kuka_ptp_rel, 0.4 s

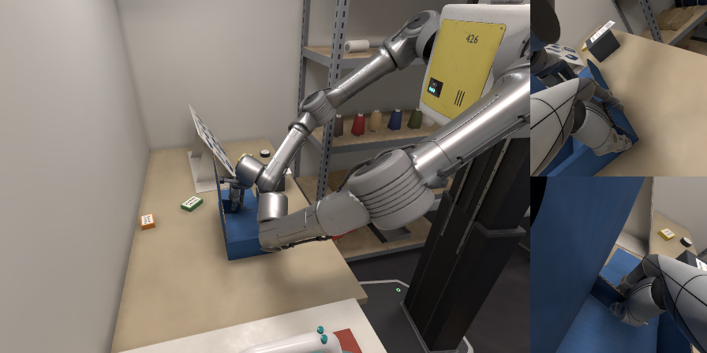R joints 50 17 -76 57 31 -83 146, 703 -169 35, 15 12 -98, 15 -98 -9, 0, tips 18 45 133, 26 60 137, 6 58 134, -11 48 130. L joints 60 30 -103 62 -44 25 99, 576 23 40, 1 2 -100, -6 100 1, 27, tips 15 -28 136, 27 -95 138, 5 -47 124, -11 -45 119. Torso joints 914. Base. Camera 643 725 700, -6 -86 -51, -100 7 0

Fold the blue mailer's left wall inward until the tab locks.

R: PTP_REL {A1 0.12, A2 -0.24, A3 -0.04, A4 -0.57, A5 0.15, A6 0.23, A7 -0.21}
L: PTP_REL {A1 0.06, A2 -1.44, A3 -1.00, A4 -2.35, A5 0.14, A6 0.86, A7 0.35}
L: GRIP(12.4)
